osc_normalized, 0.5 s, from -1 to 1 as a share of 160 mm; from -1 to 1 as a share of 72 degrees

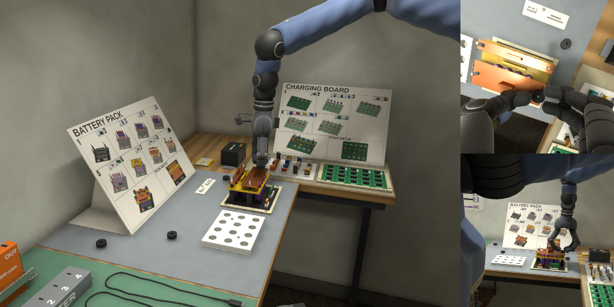R 674 -416 888, 1 4 -100, 26 -97 -3, 19, tips 0 -21 159, 15 20 161, -15 20 160. Base. Camera 459 615 1320, 27 -90 -35, -96 -30 1

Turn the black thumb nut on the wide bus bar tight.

[-0.001, -0.006, -0.011, -0.004, -0.014, 0.304, 0.75, 0.000, 0.000, 0.000, 0.000, 0.000, 0.000, 0.000, 0.000, 0.000, 0.000, 0.000, 0.000]
